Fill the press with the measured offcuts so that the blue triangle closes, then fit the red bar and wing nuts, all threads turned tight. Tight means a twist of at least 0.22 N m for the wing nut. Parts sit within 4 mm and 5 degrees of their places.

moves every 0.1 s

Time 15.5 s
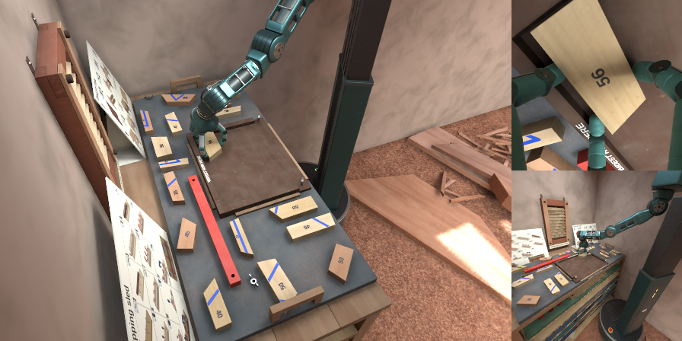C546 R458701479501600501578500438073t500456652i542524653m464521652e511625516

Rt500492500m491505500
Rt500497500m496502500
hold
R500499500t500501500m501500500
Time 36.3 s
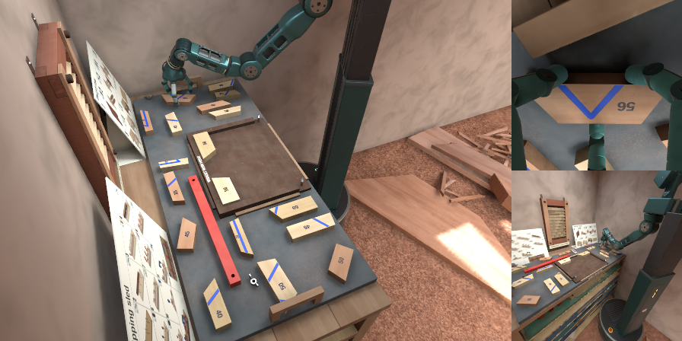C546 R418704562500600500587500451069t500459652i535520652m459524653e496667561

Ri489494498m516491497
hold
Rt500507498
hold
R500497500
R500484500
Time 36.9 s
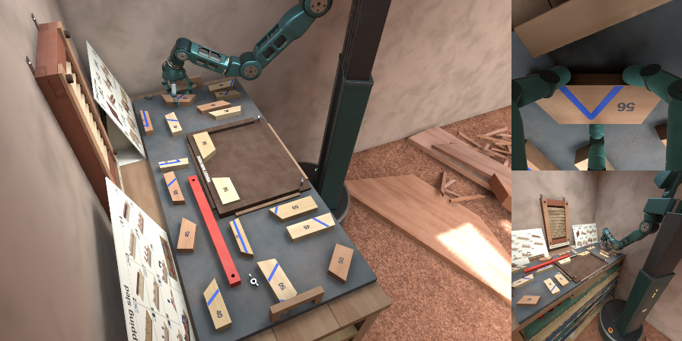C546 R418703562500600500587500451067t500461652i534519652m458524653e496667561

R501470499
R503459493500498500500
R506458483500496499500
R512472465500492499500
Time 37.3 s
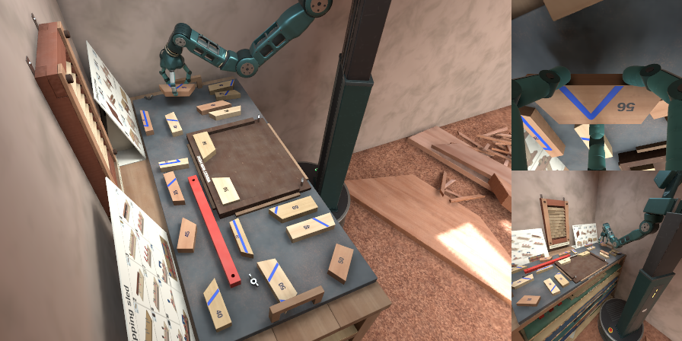C546 R419689559500600500589500453067t500461652i534519652m458524653e492664559

R518489448501489499500
R523500441501487499500
R526500441500487500500
R528500443499486500500
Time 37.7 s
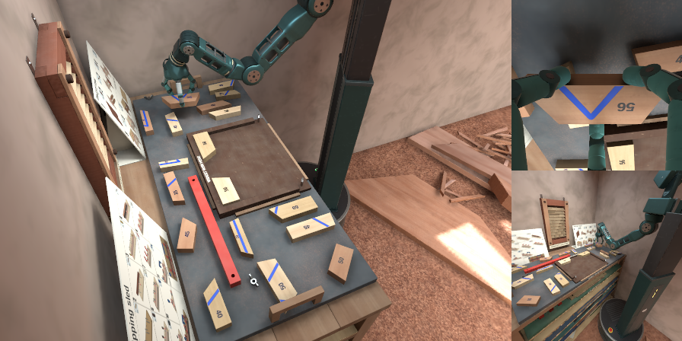C546 R429686533500600501596500472067t500461652i533519652m458524653e496665548

R530500445499486500500
R533500446499486500500
R534499446499486501500
R536499447499485501500
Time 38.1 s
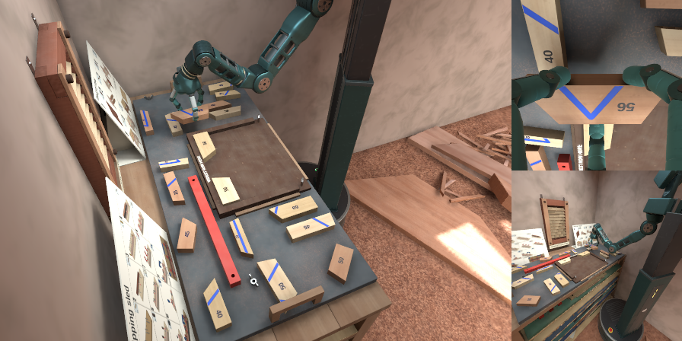C546 R442686510499600500600501492067t500461652i533519652m458524653e504668538

R537499449498485502500
R539498450497485503500
R540497451496485504500
R541496452495485504500
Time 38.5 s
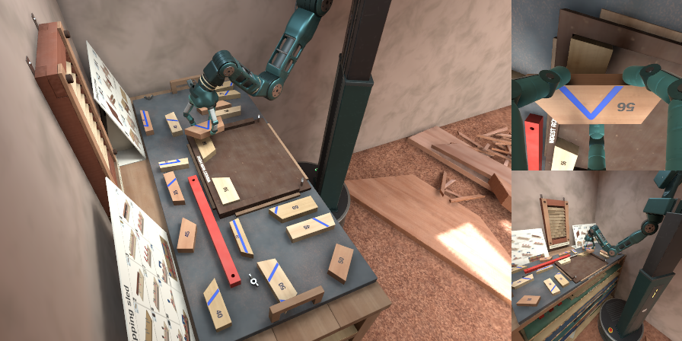C546 R458686488494600495599507514067t500461652i533519652m458524653e514671530

R542496454494486504500
R544498456494486505500
R546500459493485505500
R548504464493486503500
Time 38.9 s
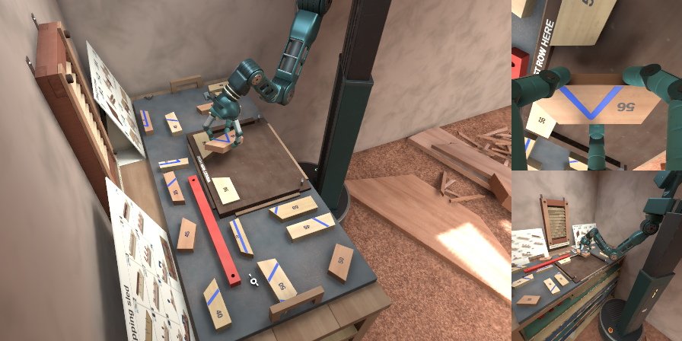C546 R476685469489598485593516534067t500461652i533519652m458524653e525674526

R546506470494487502500
R536507479495490502500
R524506487497493501500
R512503493
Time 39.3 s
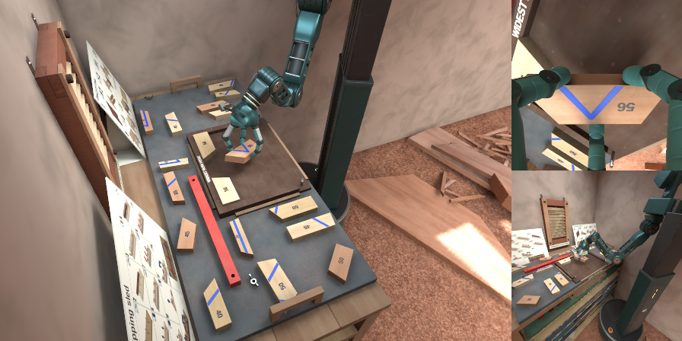C546 R489688461488597478587520544067t500461652i533519652m458524653e534678527

hold
hold
hold
hold
hold
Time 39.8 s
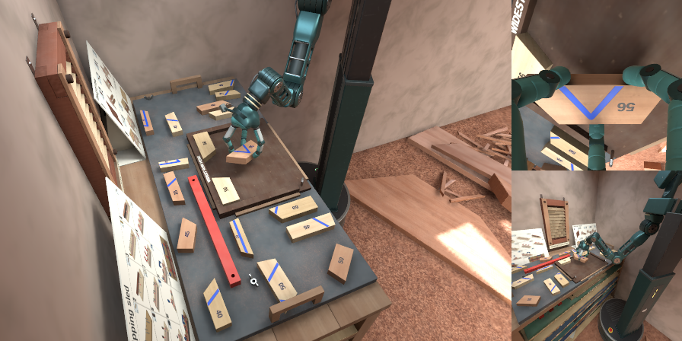C546 R490688460489597478587520545067t500461652i533519652m458524653e534678526

R500497501e500498501
R500491500e500491501
R500484500e500484501
R500481500e500482501
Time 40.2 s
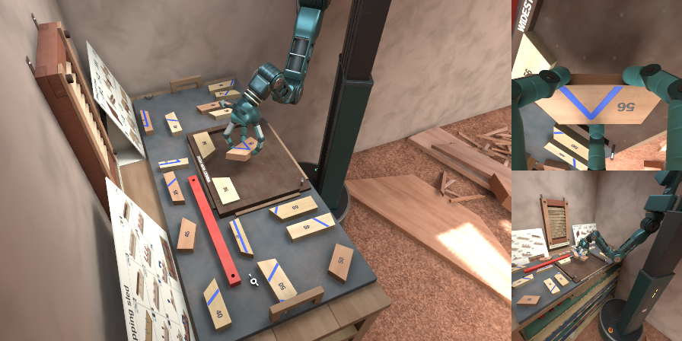C546 R490683460489597478587520545067t500461652i533519652m458524653e534674526

R500485501e500486501
hold
hold
hold
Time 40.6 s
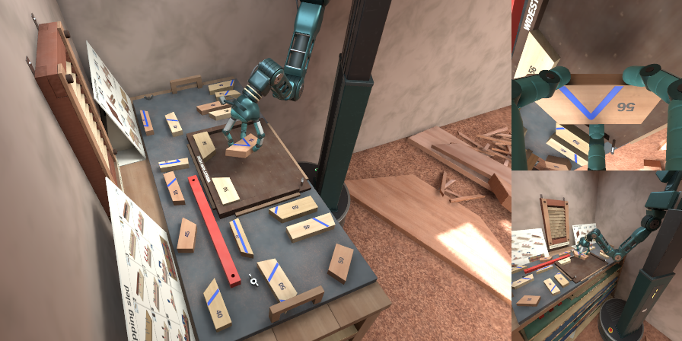C546 R490681460489597478587520545067t500461652i533519652m458524653e534670527

hold
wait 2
B499500495
B498500487
B497500478
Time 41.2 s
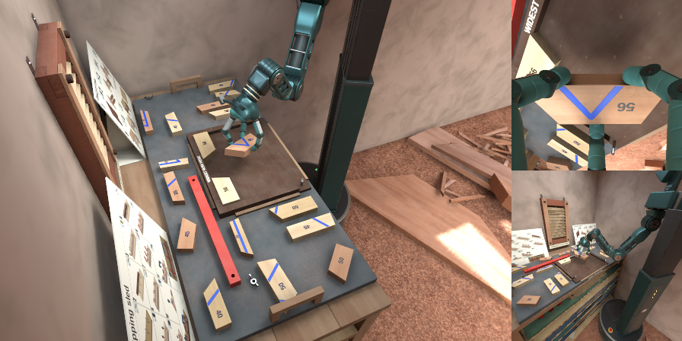C546 R489681461489597478588520543067t500461652i533519652m458524653e534670527

B495500470
B494500461
R500499501 B493500453
B492500446
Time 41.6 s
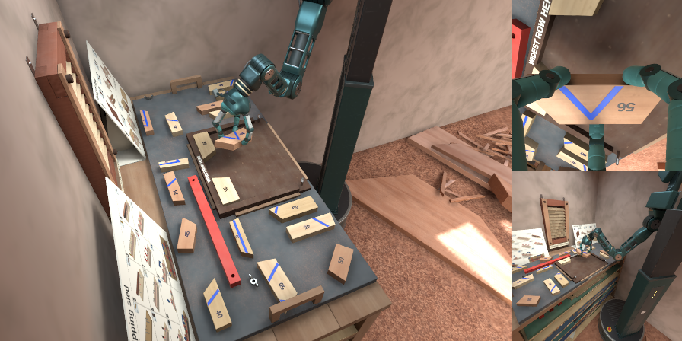C546 R482681469487597479591520536067t500461652i533519652m458524653e532670531

B490501440
B489501434
R500500501 B488501429
B488501425
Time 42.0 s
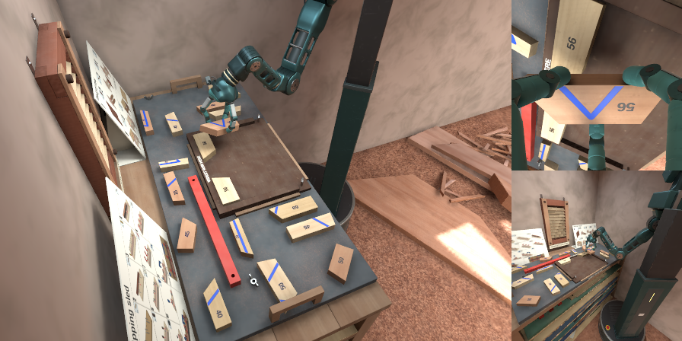C546 R468681489483597483597520516067t500461652i533519652m458524653e531670539

B488501420
B487501418
B487501416
B486501414
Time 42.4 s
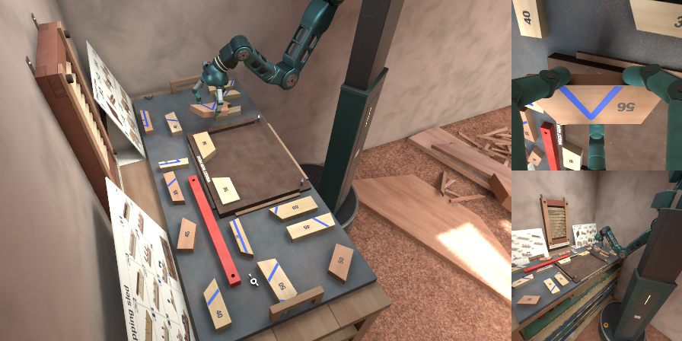C546 R458681516479597487598520493067t500461652i533519652m458524653e531671549

B486501413
R500499500 B486501415
B487501416
B487501419
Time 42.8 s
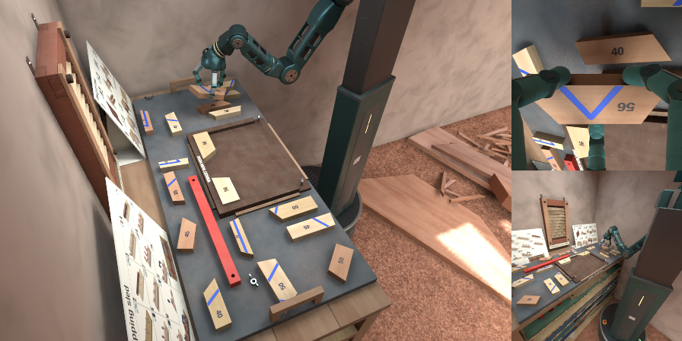C546 R455681545477597493593520469067t500461652i533519652m458524653e534670559

B488501422
B489501426
B489501432
B490501438
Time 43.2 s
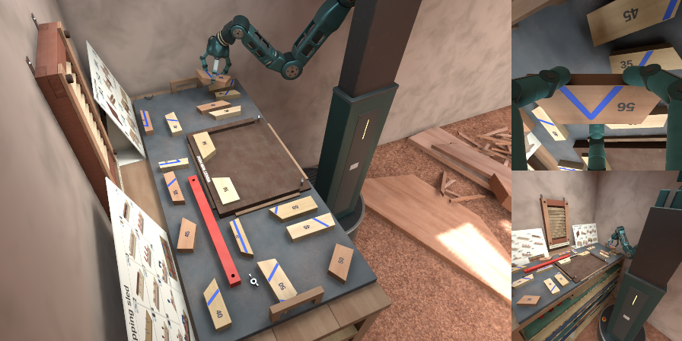C546 R458681568476597497585520451067t500461652i533519652m458524653e538670567

B491501444
R500500499 B492501451
R500500499 B493501459
B495501466
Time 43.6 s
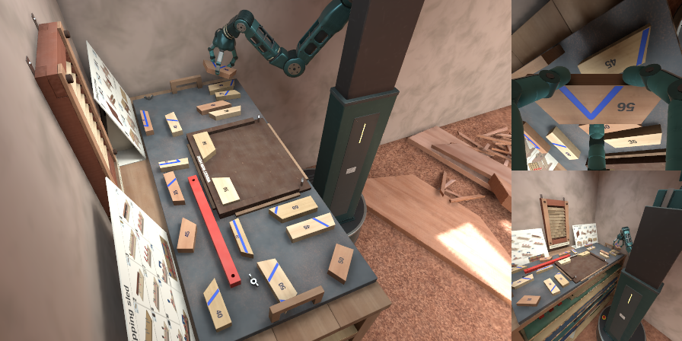C546 R464681587476597502575520437067t500461652i533519652m458524653e542670572

B496501475
B497501483
R500499499 B499500492
B497500499
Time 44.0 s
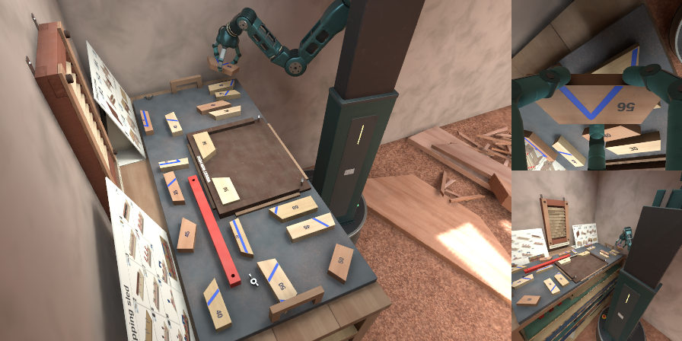C546 R466681593476597503572520433067t500461652i533519652m458524653e544670574

B490500503
R500500500 B479500506
B469500509
B460500512
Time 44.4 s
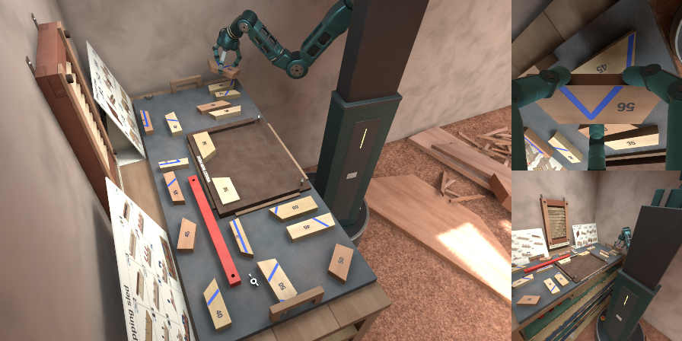C546 R467681585476597502572519434067t500461652i533519652m458524653e545670566

B451500514
B444499515
B438499517
B434499517
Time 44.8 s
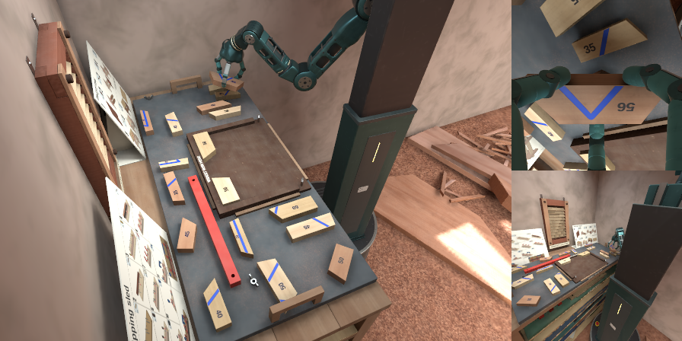C546 R472681557476597502575520437067t500461652i533519652m458524653e551670542

B431499516
B429499517
B430499517
B430499517
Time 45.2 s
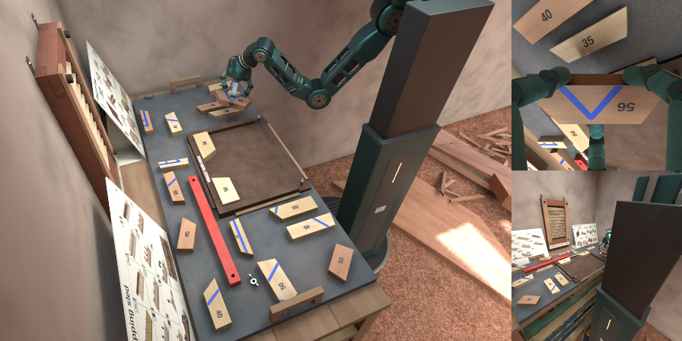C546 R481681523476597501578520440067t500461652i533519652m458524653e560670512

B433499516
B438499515
B444499514
B450499512
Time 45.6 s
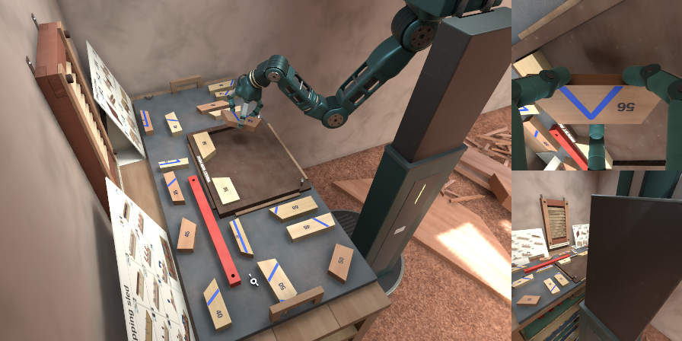C546 R489681495476597500580520444067t500461652i533519652m458524653e569670485

B459499509
B468499506
B477500504
B487500501
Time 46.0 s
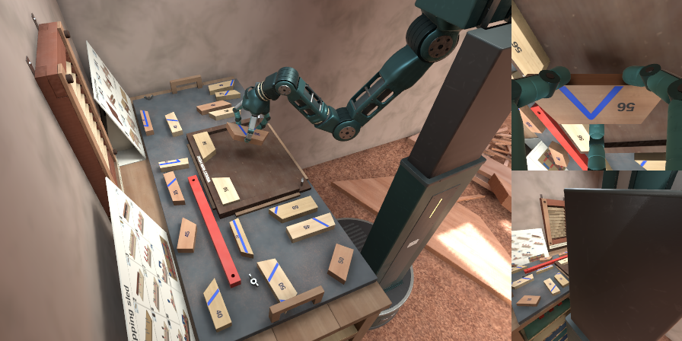C546 R495681476476597499582520446067t500461652i533519652m458524653e574670470

B496500502
B500500507
B501500516
B500500527
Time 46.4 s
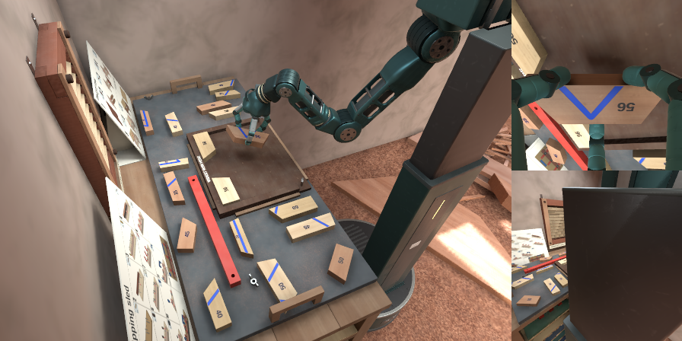C546 R495681473476597498583520448067t500461652i533519652m458524653e574670468

R501499497 B500500536
B500500545
B500500553
B500500560
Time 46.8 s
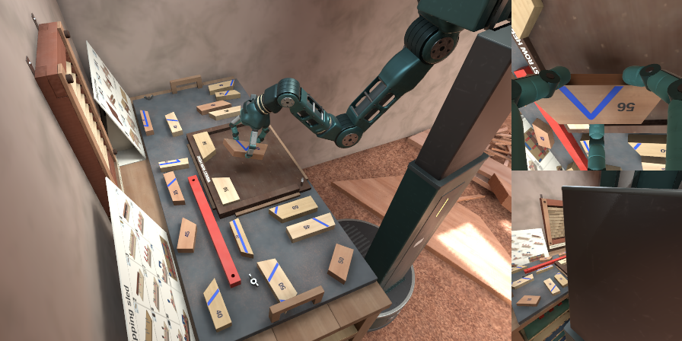C546 R494681458476597496588520457067t500461652i533519652m458524653e573670461

R499500500 B500500567
B500500573
B500500577
R501499499 B500500580
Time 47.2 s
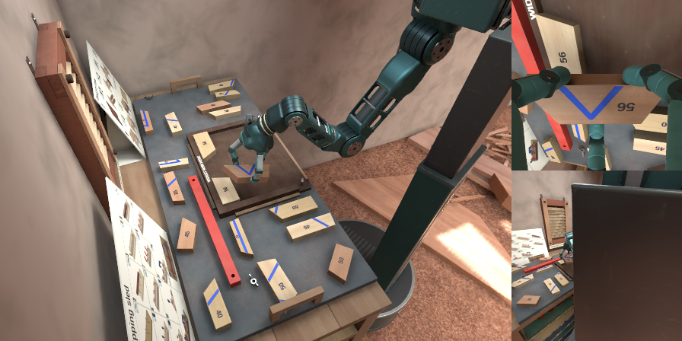C546 R495681431477597491595520475067t500461652i533519652m458524653e573670449

B500500583
R501499500499499500500 B500500585
B500500584
B499500583
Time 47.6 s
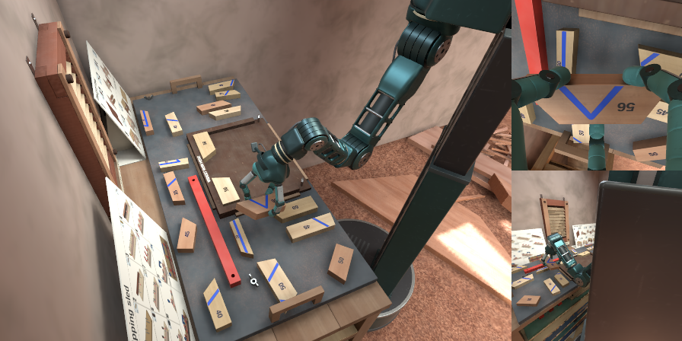C546 R507681395481597485598520502067t500461652i533519652m458524653e576670436

B499500582
B500500579
B500500574
R499500501 B500500568
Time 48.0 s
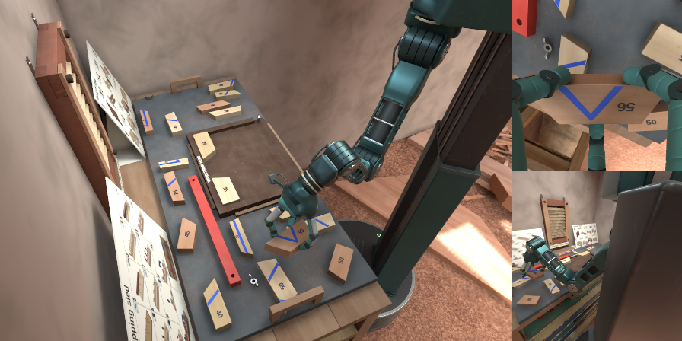C546 R522681371484597481595520522067t500461652i533519652m458524653e581670424

B500500562
B500500555
R500499501 B500500547
B500500538
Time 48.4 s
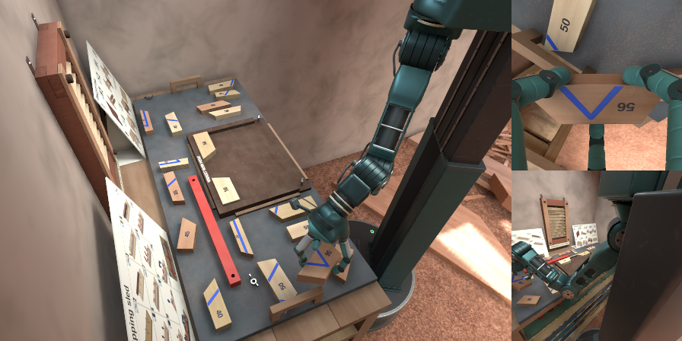C546 R539681353488597478589520540067t500461652i533519652m458524653e587670417

B500500529
R499500501 B500500520
B500500510
R499500501500501500500
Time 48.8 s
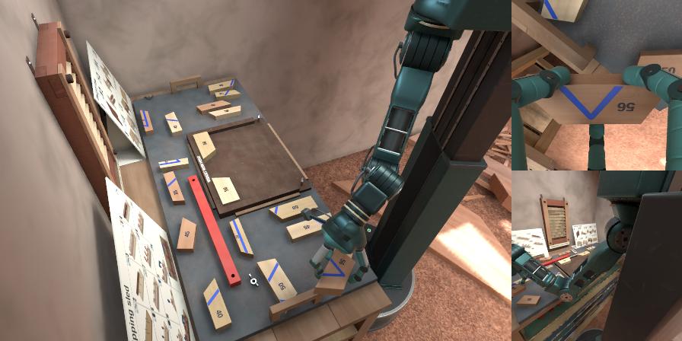C546 R546681347490597478587520546067t500461652i533519652m458524653e589670414

hold
hold
R498500502500501500500
R489502508502506498500
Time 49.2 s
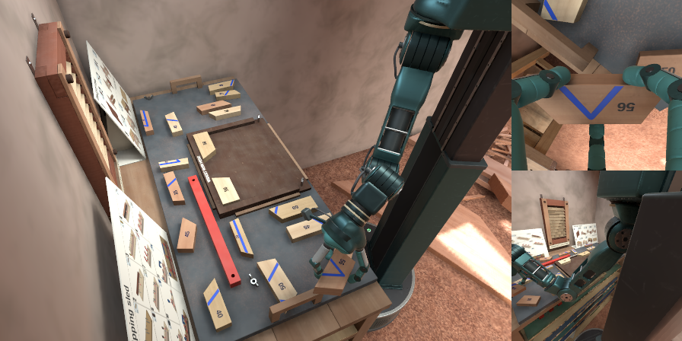C546 R546681347489597478587520545067t500461652i533519652m458524653e589671414

R477505516504513495500
R463508525505521493500
R453510533506526492500
R449508539507530492500
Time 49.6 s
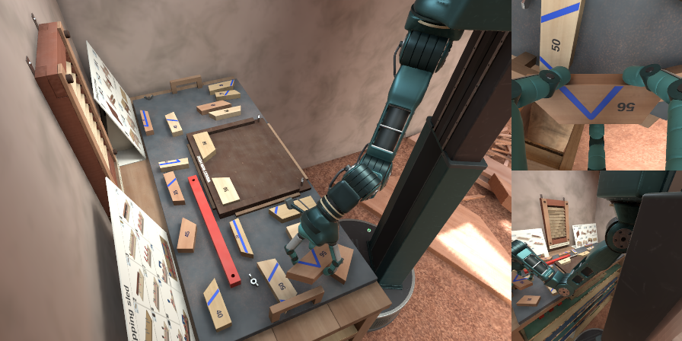C546 R532684358494599487598509520067t500461652i533519652m458524653e582668414

R449506542506532493500
R451504544505532494500
R452502546504532495500
R454501548503533496500
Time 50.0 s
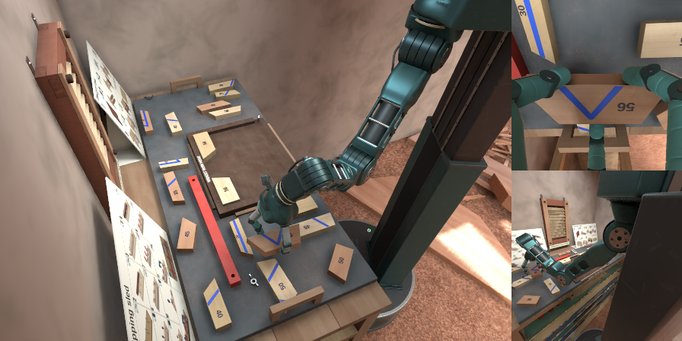C546 R511686377500600495597499474067t500461652i533519652m458524653e569662415

R455500550502532497500
R457499552502532499500
R459499553501532499500
R462500554501531500500
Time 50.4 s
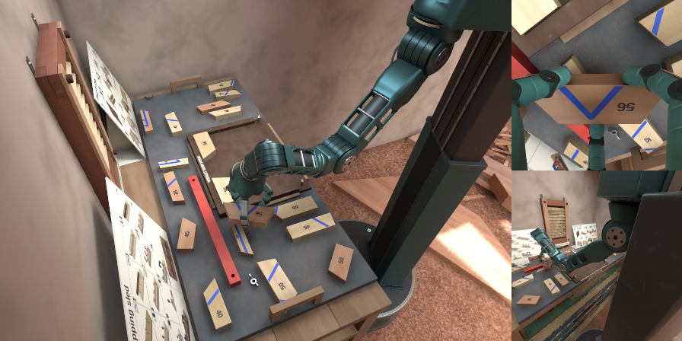C546 R495687396502600497578497437067t500461652i533519652m458524653e556656421

R464500557501531500500
R468500558501530501500
R470501560501530502500
R475504561501529502500
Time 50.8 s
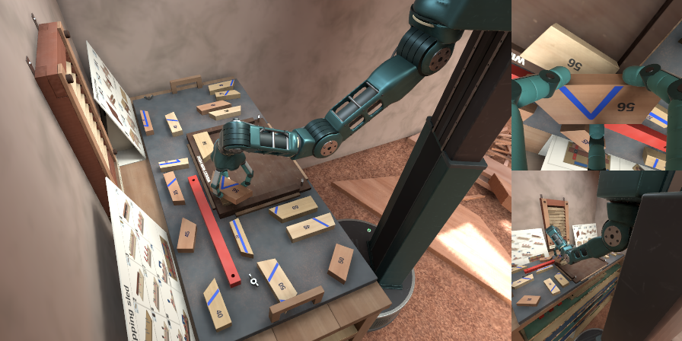C546 R480687424500600497538497407067t500461652i533519652m458524653e545650431

R480506562501529501500
R487510560501528500500
R492512556501525500500
R496511543501519500500
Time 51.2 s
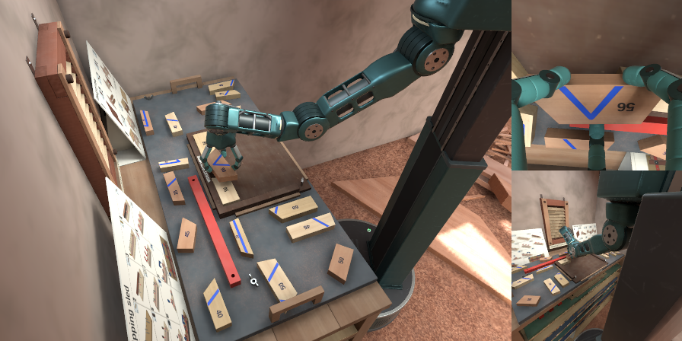C546 R474691449499600498498498400067t500461652i533519652m458524653e538645443

R498508529501512499500
R500504514501506499500
R500501504501502500500
hold
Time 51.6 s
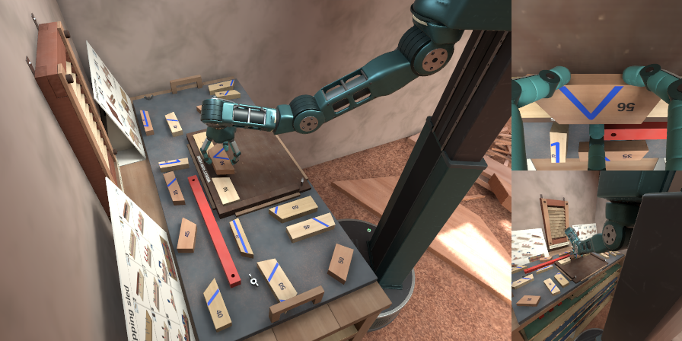C546 R474694457500600500486499401067t500461652i533519652m458524653e537643447

hold
R500505500
R500511501
R500514501
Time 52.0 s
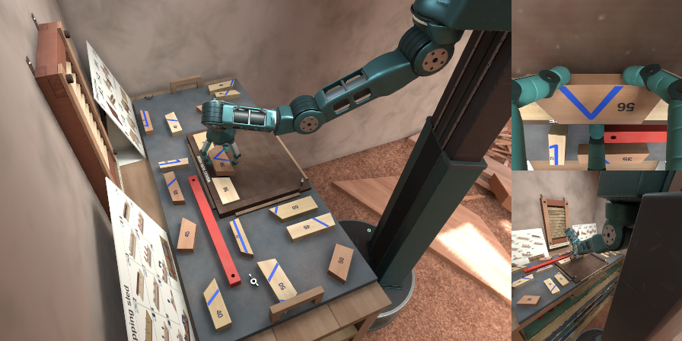C546 R473695457500600500486500401067t500461652i533519652m458524653e537643447

R500514500
R500511500
R500507500
R500503500
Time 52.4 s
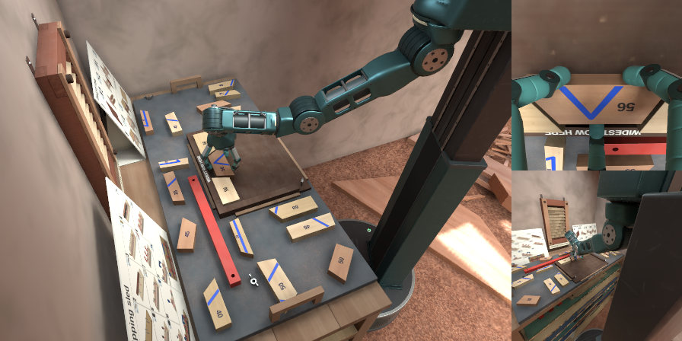C546 R473700457500600500486500401067t500461652i533519652m458524653e537644447

R500502500m516491497
Rt500502500i496498499m512493498
Rt500494500i504503500m504498499
Rt500488501i510506501m498501500
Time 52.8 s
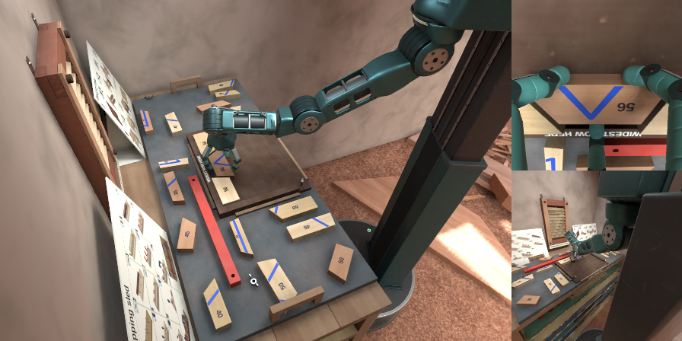C546 R473701457499600500486500401068t500461652i534519652m458524653e537644447

Rt500488501i511506501m497501500
Rt500490501i510506501
Rt500497500i504502500
hold
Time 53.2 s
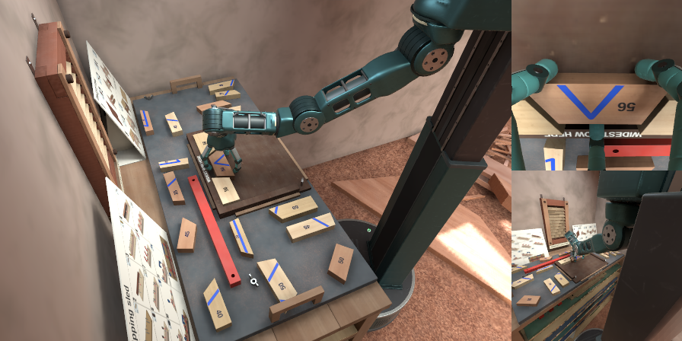C546 R473701457499600500486500401088t500447653i545526653m456526653e537644447

R500499500499500501500t500501500
R500499500497500506500t500501500
R501498501495500511500
R502497501494500513500
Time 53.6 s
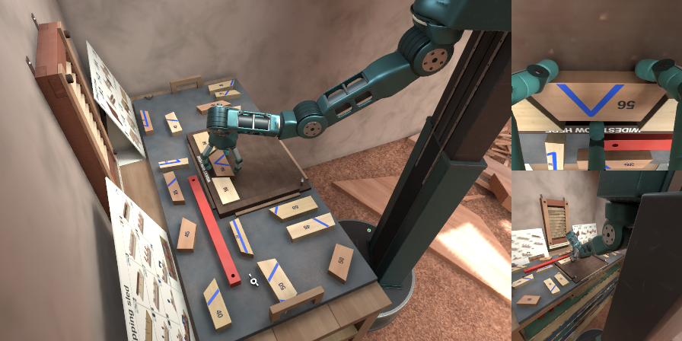C546 R473701457494600497487496401087t500448653i545526653m455526653e541650449

R502497501494500513500
R502498500496500510500
R500499500498500506500
R496500498
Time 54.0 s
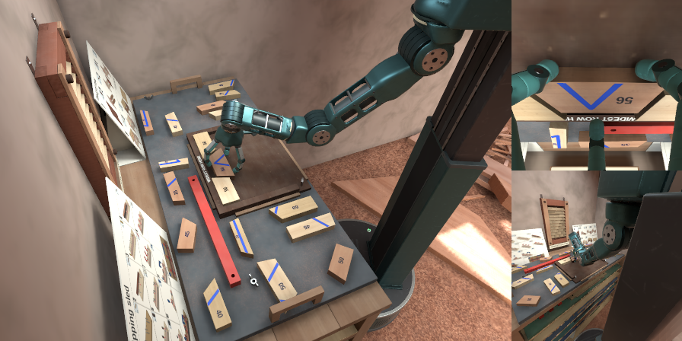C546 R473700457477597491488487402087t500448653i545526653m455526653e548658450

R493501497
R491500496
R490500496i499500500
R491500496
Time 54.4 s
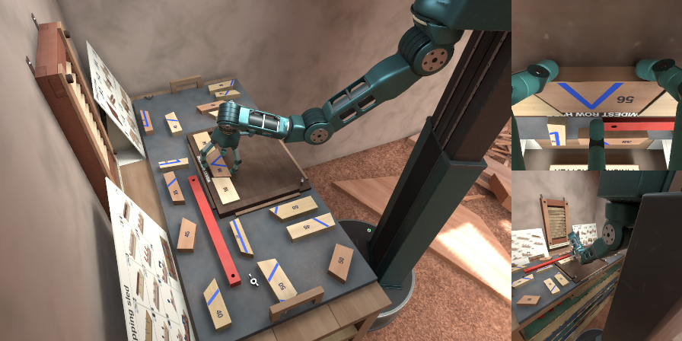C546 R470700456477597490488487402087t500448653i545526653m455526653e546655450

R493500497
R495499498
R496500499
R497500499
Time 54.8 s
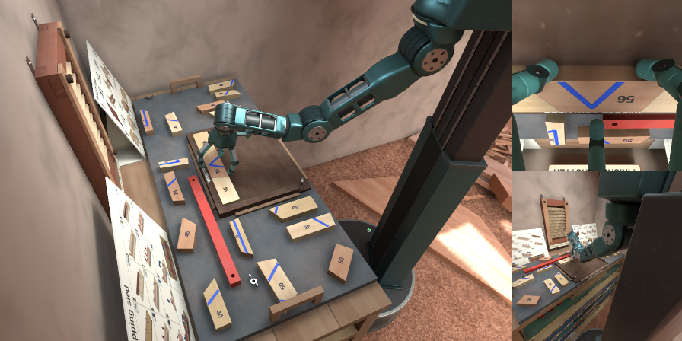C546 R468700455477597490488487402087t500448653i545526653m455526653e544653449

hold
hold
R501498501
R504494502500500500500
